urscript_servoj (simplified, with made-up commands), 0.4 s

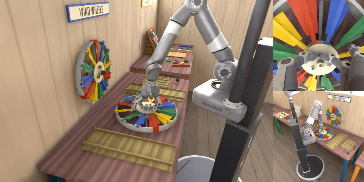R joints -13 30 30 130 -43 29 23, 379 273 866, 4 4 -100, 74 67 6, 9, tips 0 -19 158, 30 100 174, 0 14 160, -30 100 174. Torso joints 769. Base. Camera -291 1059 1520, 63 -63 -46, -70 -71 2
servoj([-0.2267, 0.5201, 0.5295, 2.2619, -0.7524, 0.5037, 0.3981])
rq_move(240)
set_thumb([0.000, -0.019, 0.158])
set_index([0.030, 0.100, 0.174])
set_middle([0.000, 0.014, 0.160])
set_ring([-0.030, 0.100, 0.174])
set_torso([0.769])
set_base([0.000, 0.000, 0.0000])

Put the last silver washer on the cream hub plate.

servoj([-0.2340, 0.5256, 0.5198, 2.2635, -0.7582, 0.4939, 0.4089])
rq_move(255)
set_thumb([0.000, -0.016, 0.156])
set_index([0.030, 0.100, 0.173])
set_middle([0.000, 0.010, 0.158])
set_base([0.000, 0.000, 0.0001])
